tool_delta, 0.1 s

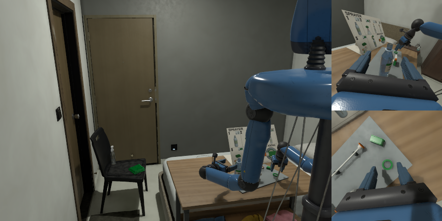R 767 873 1519, 5 93 37, 99 0 -14, 56. L 401 764 1411, 81 7 58, 58 0 -82, 85. Base. Camera 1735, -1 27 96, 100 2 0

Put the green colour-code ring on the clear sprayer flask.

R501500507500500500500 L500500500 B500500500
